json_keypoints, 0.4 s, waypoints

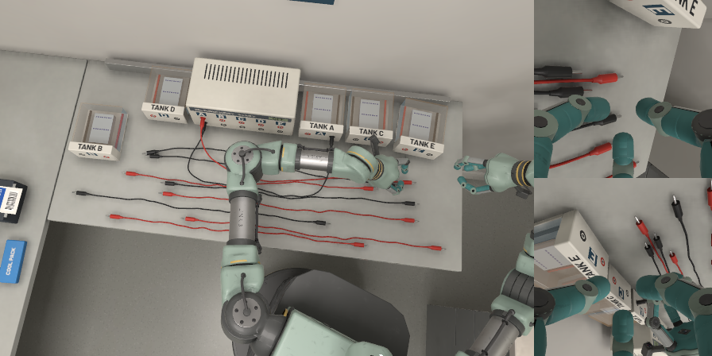R 625 -128 188, 4 50 -86, -82 51 26, 25, tips 0 -20 147, 18 10 147, -18 10 146. L 567 7 101, 37 -55 -75, 77 -26 58, 26, tips 0 21 147, 18 -10 147, -18 -10 146. Base. Camera 128 205 1242, 22 12 -97, 46 -89 0
{"right": {"points": [619.7, -188.6, 291.9, 643.2, -139.7, 182.5, 606.3, -116.9, 194.1], "thumb": [0.0, -20.3, 146.7], "index": [17.9, 10.2, 146.5], "middle": [-17.7, 10.2, 146.4]}, "left": {"points": [522.5, 73.3, 190.3, 584.6, 0.9, 114.1, 549.5, 12.8, 87.7], "thumb": [0.0, 20.6, 146.6], "index": [18.0, -10.2, 146.9], "middle": [-18.3, -10.4, 146.2]}, "base": [0.0, 0.0, 0.000]}

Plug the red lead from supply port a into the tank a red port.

{"right": {"points": [619.8, -145.2, 177.5, 643.2, -97.0, 67.8, 605.9, -74.3, 79.1], "thumb": [0.0, -20.4, 146.7], "index": [18.9, 10.4, 146.6], "middle": [-17.7, 10.1, 146.4]}, "left": {"points": [530.5, 57.9, 145.2, 587.8, -23.5, 74.4, 566.7, 2.0, 42.7], "thumb": [0.0, 21.1, 146.8], "index": [17.8, -10.2, 146.9], "middle": [-19.0, -11.0, 146.3]}, "base": [0.1, -0.1, 0.000]}
